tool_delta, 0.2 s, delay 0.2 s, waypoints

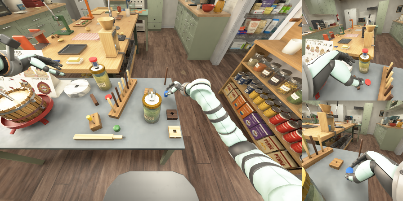R 91 415 405, -64 77 9, 14 0 99, 9, tips 12 25 104, 13 54 105, 6 38 53. L -351 225 337, 49 77 41, 64 0 -77, 51, tips 13 -7 104, 20 -71 106, 5 -71 106. Base. Head 0 42. Camera 541, 0 77 63, 100 0 0

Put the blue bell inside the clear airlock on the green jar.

R570471446513501485491t501509497i501490497m500500500 L499500500500500500501t500500500i500500500m500499500 B500501500 E499500
